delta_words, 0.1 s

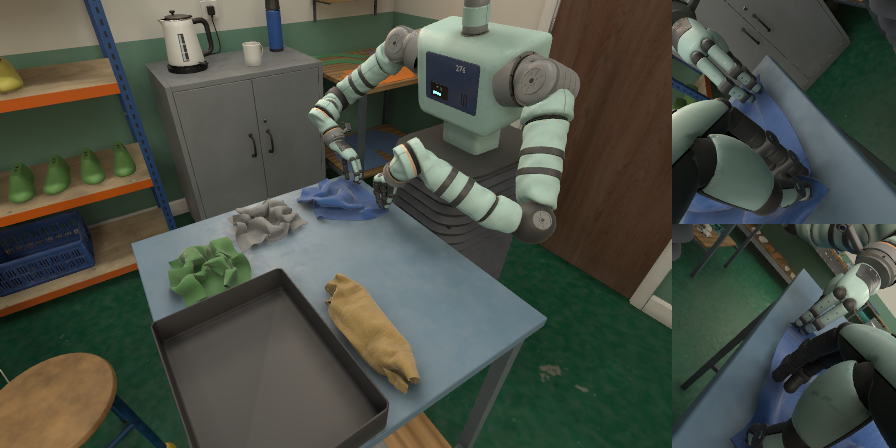R 43 558 956, 12 97 -20, 51 -23 -83, 38, tips 12 14 104, 17 64 106, 3 65 105. L 120 556 823, 0 100 0, 53 0 -85, 0, tips 13 -29 105, 18 -40 105, 6 -40 106. Base. Camera 576, -1 60 80, 100 1 0

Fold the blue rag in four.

R down 2 tipaway 1 tipleft 1 open 3t499497500i500500500m500500500 L right 0 open 1t503477491i498514494m499509495 B500500500
